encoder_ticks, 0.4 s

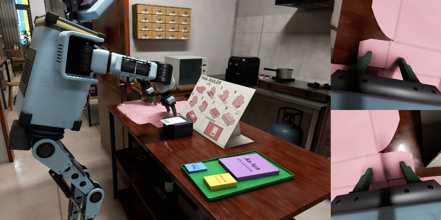R joints 98 19 -103 77 59 -60 75, 611 -94 20, 39 2 -92, -8 -100 -6, 70. L joints 88 28 -85 75 57 -62 47, 631 157 19, 38 -8 -92, -12 -99 4, 70. Torso joints 454. Base. Camera -235 -1184 481, 56 77 -31, 81 -58 2
3164,2268,878,2921,2723,1368,2900,70,3046,2361,1086,2903,2691,1345,2580,70,454,0,0,2048

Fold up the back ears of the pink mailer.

3175,2288,864,2975,2720,1366,2930,70,3041,2388,1085,2962,2676,1331,2614,70,452,0,0,2048
